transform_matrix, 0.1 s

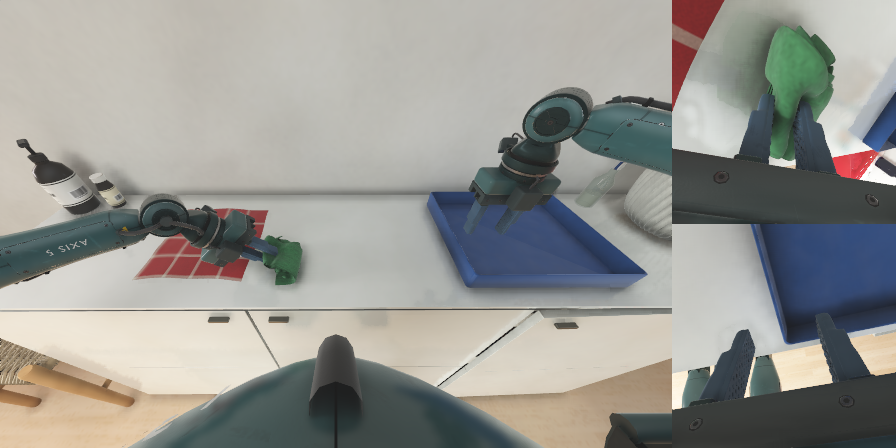R 435 -299 132, 0 0 -100, -1 -100 0, 53. L 439 154 42, 22 -61 -76, 25 -72 65, 18. Base. Head 0 43. Camera 112 0 440, 73 0 -68, 0 -100 0
right matrix: 1.000 -0.006 0.002 0.435 -0.006 -1.000 0.002 -0.299 0.002 -0.002 -1.000 0.132; gripper: 0.053
left matrix: 0.942 0.250 0.222 0.439 0.335 -0.716 -0.612 0.154 0.006 0.651 -0.759 0.042; gripper: 0.018
base: 0.000 0.000 0.000
head: 0.000 0.750

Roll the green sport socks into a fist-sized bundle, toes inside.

right matrix: 1.000 -0.005 0.002 0.435 -0.005 -1.000 0.001 -0.299 0.002 -0.001 -1.000 0.132
left matrix: 0.942 0.256 0.215 0.433 0.334 -0.728 -0.599 0.169 0.004 0.636 -0.771 0.063; gripper: 0.034
